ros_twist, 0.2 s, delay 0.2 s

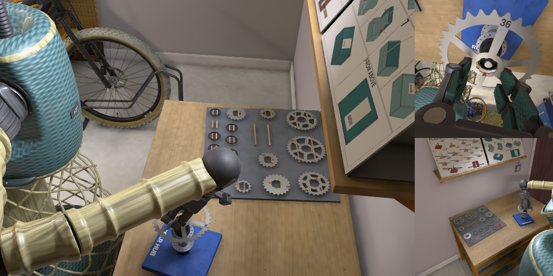R 599 -339 178, -46 10 -88, -20 -98 -1, 50. Camera 766 -997 1044, -10 73 -67, 99 15 1

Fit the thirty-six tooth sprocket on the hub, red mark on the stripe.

twist: {linear: {x: 0.001, y: -0.009, z: -0.029}, angular: {x: 0.00, y: 0.00, z: 0.00}}
gripper: {position: 0.042}
